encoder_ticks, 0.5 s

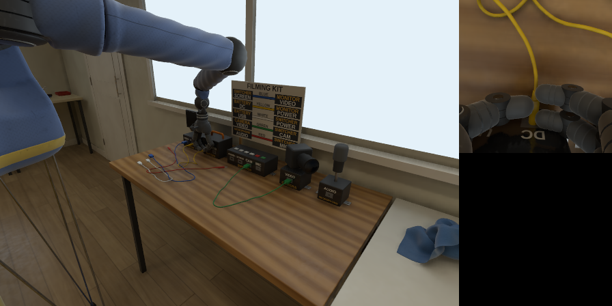R joints 80 28 -101 76 -73 -4 67, 858 -173 35, -3 1 -100, 32 95 0, 1, tips 0 -14 159, 15 9 160, -15 11 161. Torso joints 821. Base. Camera -228 -840 540, 84 39 -38, 42 -91 -1
2956,2363,899,2909,1218,2006,2810,1,0,-14,159,15,9,160,-15,11,161,821,0,0,2048

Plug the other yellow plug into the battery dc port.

2956,2363,900,2909,1218,2006,2812,20,0,-22,159,15,20,160,-15,21,161,821,0,0,2048
